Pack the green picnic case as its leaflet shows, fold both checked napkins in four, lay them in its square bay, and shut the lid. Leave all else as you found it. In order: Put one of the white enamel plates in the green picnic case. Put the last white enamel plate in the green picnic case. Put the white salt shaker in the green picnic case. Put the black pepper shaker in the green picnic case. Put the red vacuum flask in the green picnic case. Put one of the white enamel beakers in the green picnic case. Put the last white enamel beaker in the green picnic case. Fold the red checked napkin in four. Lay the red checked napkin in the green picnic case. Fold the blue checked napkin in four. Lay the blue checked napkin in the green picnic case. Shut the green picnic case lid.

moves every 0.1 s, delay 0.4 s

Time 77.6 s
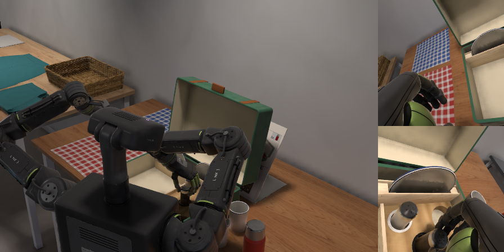C527 R499735576499600501600501500025t515526624i521568625m504566625r487561621l472563609e534667534 L426698608500600499455499411031t515476624i521431626m504430625r488429622l472428609e349682564

R501499499
hold
R501499499
hold
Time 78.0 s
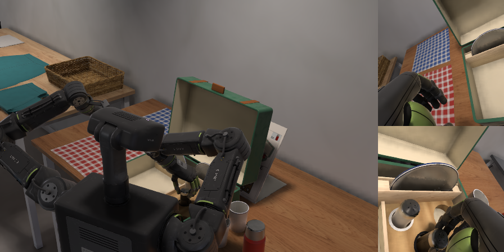C527 R499737576499600501600501500025t515526624i521568625m504566625r487561621l472563609e534668534 L426698608500600499455499411031t515476624i521431626m504430625r488429622l472428609e349682564

hold
hold
Rt501515496i500491498m500495498
Rt500505499i500497499m500498499
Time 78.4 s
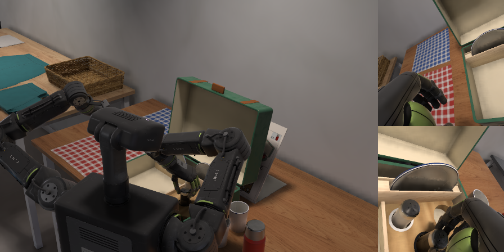C527 R499737577499600501600501500025t515526624i521567625m504566625r487561621l472563609e534668534 L426698608500600499455499411031t515476624i521431626m504430625r488429622l472428609e349682564

Rt500499500i500501500m500501500r500501500l500501500
Rt500497500i500503500m500503500r500504500l500504500
Rt500497500i500503500m500504500r500504500l500504500
Rr500503500l500503500
Ri499500500
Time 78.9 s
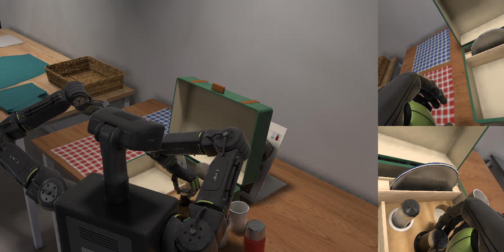C527 R499737576499600501600501500027t515525624i521568625m504566625r487561621l472563609e534668534 L426698608500600499455499411031t515476624i521431626m504430625r488429622l472428609e349682564

Rm500501500r500507500l500506500
Rl500506500
Ri500501500
hold
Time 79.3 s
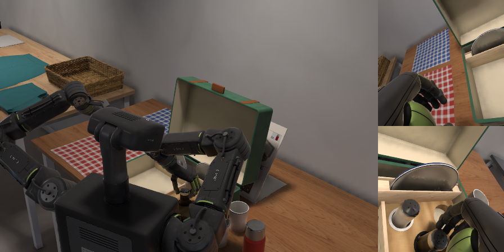C527 R499737576499600501600501500033t515522624i521571625m504570625r487565621l472567609e534668534 L426698608500600499455499411031t515476624i521431626m504430625r488429622l472428609e349682564

hold
R501492498t500489500i501512500m500512500r500512500l500512500
R501483498t500480500i501520500m500518500r501516501l501517500
R503474496500504500500t500483500m500517500r500516500e495478491
R506469492500511500500i500508500r500510500e490467486
